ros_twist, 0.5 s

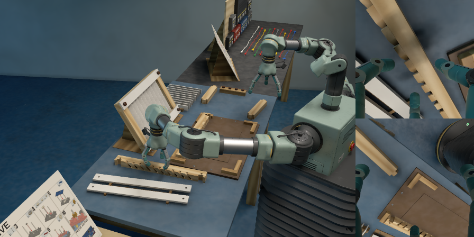R 443 -280 1031, -1 0 -100, -44 90 0, 142, tips 0 -82 147, 71 41 147, -71 41 147. L 575 372 878, 0 0 -100, 38 -92 0, 70, tips 0 43 147, 37 -21 146, -37 -21 147. Base. Camera -391 1361 1886, 57 -66 -50, -76 -65 0

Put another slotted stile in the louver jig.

right_twist: {linear: {x: 0.000, y: 0.000, z: 0.000}, angular: {x: 0.00, y: 0.00, z: 0.00}}
right_gripper: {position: 0.142}
right_thumb: {thumb_x: 0.000, thumb_y: 0.000, thumb_z: 0.000}
right_index: {index_x: 0.000, index_y: 0.000, index_z: 0.000}
right_middle: {middle_x: 0.000, middle_y: 0.000, middle_z: 0.000}
left_twist: {linear: {x: -0.001, y: -0.001, z: -0.055}, angular: {x: 0.00, y: 0.00, z: 0.01}}
left_gripper: {position: 0.070}
left_thumb: {thumb_x: 0.000, thumb_y: 0.000, thumb_z: 0.000}
left_index: {index_x: 0.000, index_y: 0.000, index_z: 0.000}
left_middle: {middle_x: 0.000, middle_y: 0.000, middle_z: 0.000}
cmd_vel: {linear: {x: 0.000, y: 0.000}, angular: {z: 0.000}}
